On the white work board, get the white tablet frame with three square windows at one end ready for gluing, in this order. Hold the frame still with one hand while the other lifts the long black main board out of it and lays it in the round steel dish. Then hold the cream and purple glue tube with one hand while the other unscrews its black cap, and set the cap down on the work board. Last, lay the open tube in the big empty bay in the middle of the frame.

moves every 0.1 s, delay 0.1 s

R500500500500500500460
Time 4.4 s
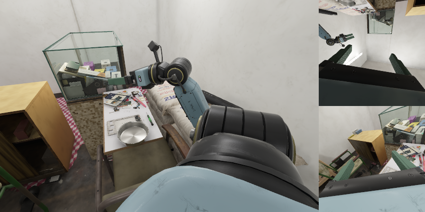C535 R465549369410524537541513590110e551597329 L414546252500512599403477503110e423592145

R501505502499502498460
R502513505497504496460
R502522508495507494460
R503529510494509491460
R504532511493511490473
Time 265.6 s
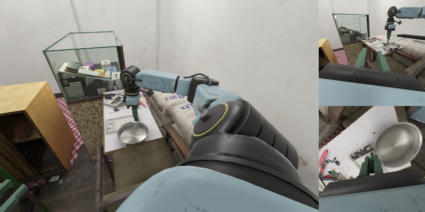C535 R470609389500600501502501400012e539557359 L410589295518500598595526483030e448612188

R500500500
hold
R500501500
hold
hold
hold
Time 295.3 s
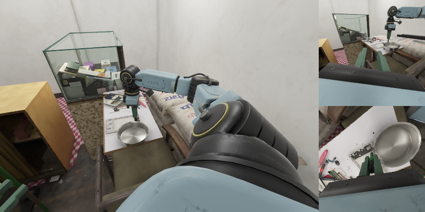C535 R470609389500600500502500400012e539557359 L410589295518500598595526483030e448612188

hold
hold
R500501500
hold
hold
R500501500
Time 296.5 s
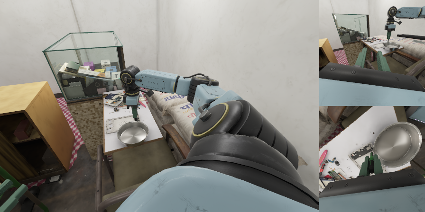C535 R470609389500600500502500400012e539557359 L410589295518500598595526483030e448612188

R500502500500461500500
R500502500500454500500
R500501500500453500500
R500502500500452500500
R500502500500452501500
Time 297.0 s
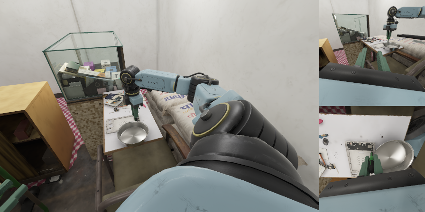C535 R470609389500600500569500428012e539556359 L410589295518500598595526483030e448612188

R500501500500453501500
R500501500500453500500
R500501500501452500500
R500501500500452501500
R500502500500453501500
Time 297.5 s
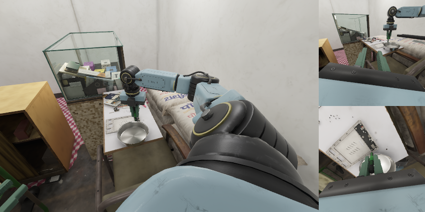C535 R470609389500600500600500509012e539555360 L410589295518500598595526483030e448612188

R499501500500453500500
R499501500500453500500
R500502500500453501500
R500502499500453501500
R500501499500453500500
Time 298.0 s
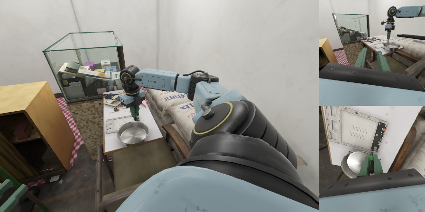C535 R470609389500600500556500583012e539554360 L410589295518500598595526483030e448612188

R500502500500453500500
R500502500500453500500
R500502500500453501500
R500502500500453500500
R500502500500453500500
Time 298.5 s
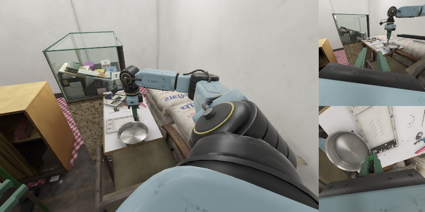C535 R470609389500600500471500596012e539554360 L410589295518500598595526483030e448612188

R500502500500453500500
R500502500499453500500
R500503500500453500500
R500503499500453500500
R500503500500453500500
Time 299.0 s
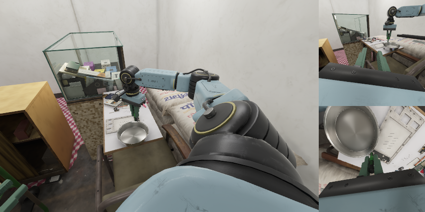C534 R470609389500600501407500537012e539553360 L410589295518500598595526483030e448612188

R500503500499453500500
R500503500500453500500
R500503499500453500500
R500503500500454500500
R500503500500453500500
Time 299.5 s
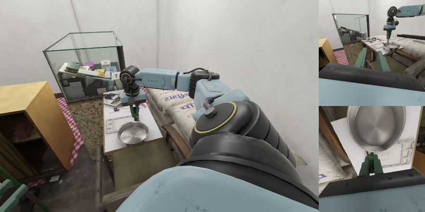C534 R470609389500600501413500452012e539552360 L410589295518500598595526483030e448612188

R500503500500455500500
R500503500500471500500
R500503500500489500500
hold
hold
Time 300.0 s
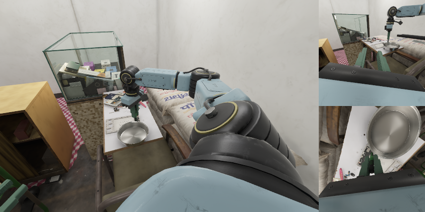C534 R470609389500600501449500414012e539552360 L410589295518500598595526483030e448612188

R500496500500500500500
R500493500
R500493500
R500497500500505500500
R500499500500523500500
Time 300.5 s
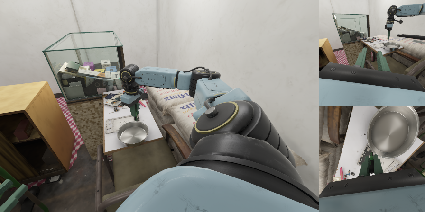C535 R470607389500600501449501414012e539551360 L410589295518500598595526483030e448612188

R500500500500543500500
R500500500499552500500
R500500500499554500500
R500500500500554500500
R500500500500554500500
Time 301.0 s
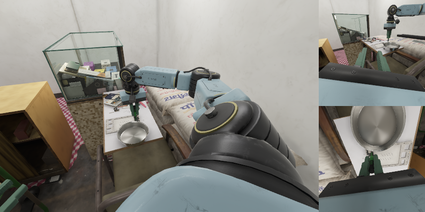C535 R470607389500600500402500481012e539552360 L410589295518500598595526483030e448612188

R500500500500554500500
R500500500500554499500
R500500500499553500500
R500500500500554500500
R501500500500554500500
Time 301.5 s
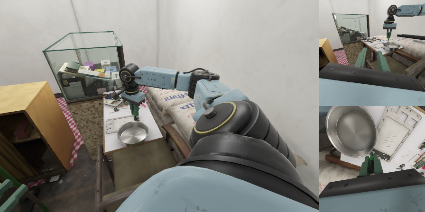C535 R470607389500600500433500574012e539553360 L410589295518500598595526483030e448612188

R500500499500554500500
R500500500500554500500
R500500500500554500500
R500500500499554500500
R500500500499553499500
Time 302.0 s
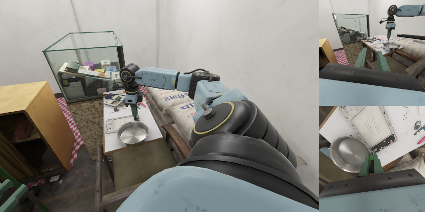C535 R470607389500600500528500596012e539554360 L410589295518500598595526483030e448612188

R500500500500554499500
R500500500500555500500
R500500500500554500500
R500500500500554500500
R500500500500554500500
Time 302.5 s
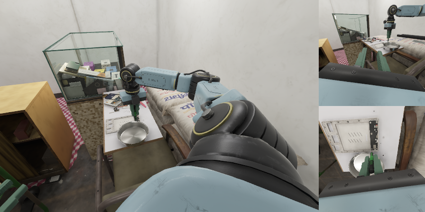C535 R470607389500600500597500526012e539555360 L410589295518500598595526483030e448612188

R500500500500554500500
R500500500499554499500
R500500500499554499500
R500500500500555500500
R500500500500554500500
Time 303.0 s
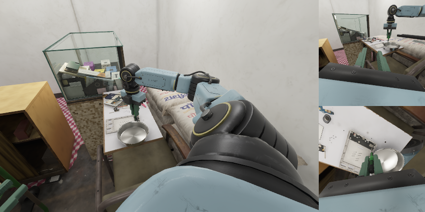C535 R470607389500600500572500431012e539556359 L410589295518500598595526483030e448612188

R500500500499554500500
R499500500499551500500
R500500500500531500500
R500500500500511499500
hold
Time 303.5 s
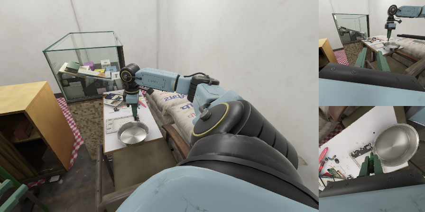C535 R470607389500600500502500400012e539557359 L410589295518500598595526483030e448612188

R500500500500500500500
hold
hold
R509500504
R518501508
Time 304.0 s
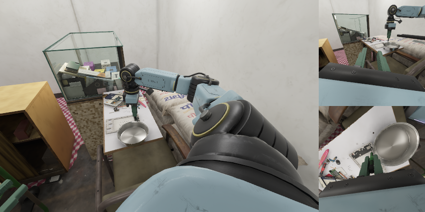C535 R470607389500600500501500400012e540556359 L410589295518500598595526483030e448612188

R518501508
R513501506
R507502504
R503504502
R501505500
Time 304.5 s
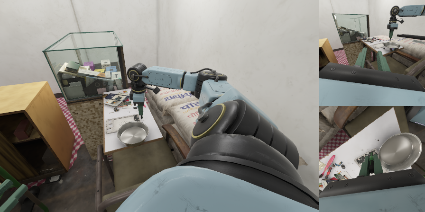C535 R478608392500600500501500400012e545553359 L410589295518500598595526483030e448612188

R500505500
hold
R500501500
hold
hold
R499500500
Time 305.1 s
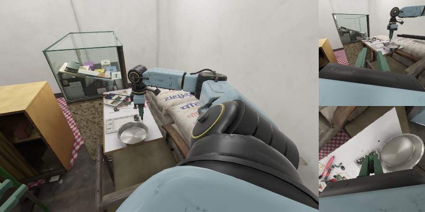C535 R478610392500600500502500400012e545553359 L410589295518500598595526483030e448612188

R498500499
R498500499
R498499499
hold
R499500500
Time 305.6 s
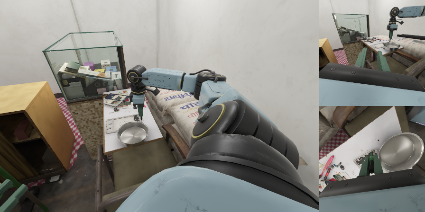C535 R477610392500600500501500400012e544554359 L410589295518500598595526483030e448612188

R499500500
R499500500
hold
hold
hold
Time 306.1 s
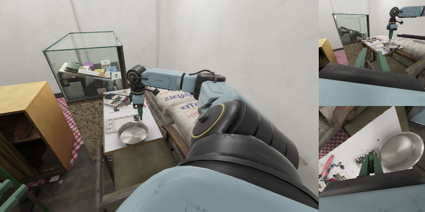C535 R477610392500600500501500400012e544554359 L410589295518500598595526483030e448612188

R500498500
R500497501
R499497504
R498498508
R498499512
R497500513
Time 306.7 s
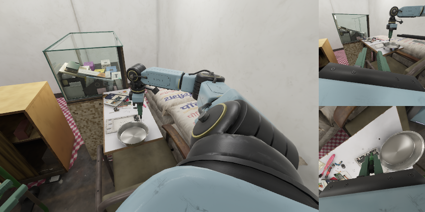C535 R476608394500600500501500400012e541555359 L410589295518500598595526483030e448612188

R497502510
R498503507
R499504504
R500504502
R499503500
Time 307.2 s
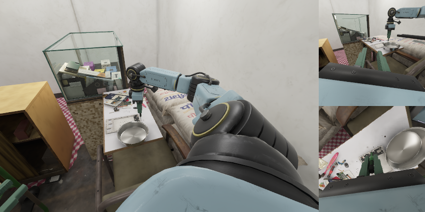C535 R475610398500600500501500400012e539557359 L410589295518500598595526483030e448612188

R498501499
R497500499
R496500499
R497500499
R497500499
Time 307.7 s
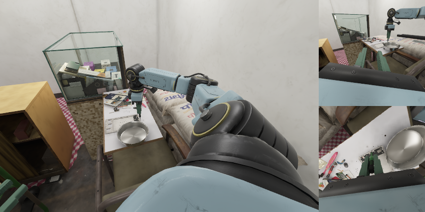C535 R474610398500600500501500400012e537557359 L410589295518500598595526483030e448612188

hold
R500499499
R501496500
R501493500
R500491500
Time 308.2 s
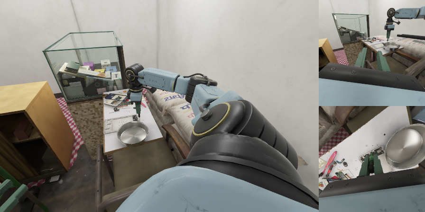C535 R473609398500600500501500400012e537557359 L410589295518500598595526483030e448612188

R500491500
R500494500
hold
hold
hold
R500487500
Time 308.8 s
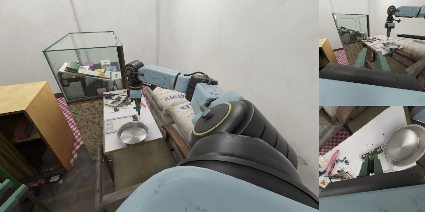C535 R473606398500600500501500400012e537556359 L410589295518500598595526483030e448612188

R499472499500499500500
R495461493500496500500
R491460485500492500500
R486471477500487500500
R481485471500483500500
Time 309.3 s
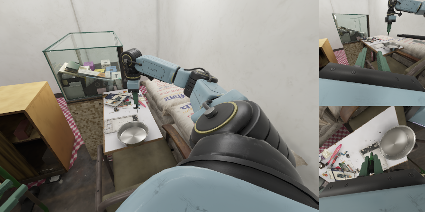C535 R470590393499600500510500401012e535553361 L410589295518500598595526483030e448612188

R479493468500481500500
R479495467500481500500e489499501
R480495467500482500500e488495502
R479495467500482500500e488497501
R479496467499482500500e484497501
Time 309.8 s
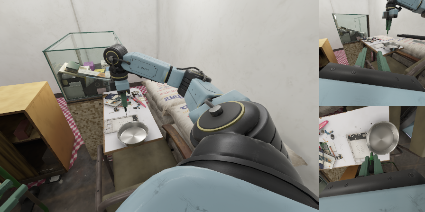C535 R459586376500600501544501410012e528552361 L410589295518500598595526483030e448612188

R480496469499482500500e484495501
R481496470500481500500e484493501
R482497471500481500500e484494500
R483497473500482500500e485493500
R484498475501482501500e483496499
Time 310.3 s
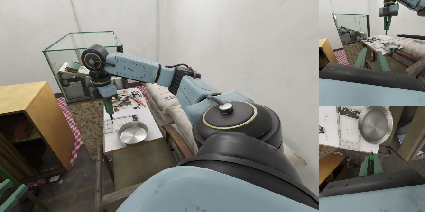C535 R448584359500600500572500431012e519549361 L410589295518500598595526483030e448612188

R485498478502482501500e485497499
R487499480502482501500e487494499
R488499483502482501500e489495499
R489500484502482501500e488499498
R490500485502482501500e489501498
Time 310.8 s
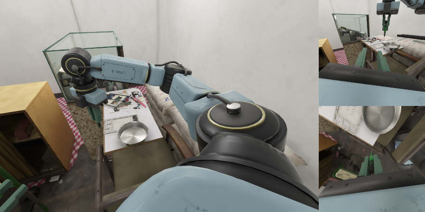C535 R440583347497600504593504463012e512547361 L410589295518500598595526483030e448612188

R490500487502482501500
R491500487502482501500
R491500487503482501500
R490501486503482501500
R490501486503482501500
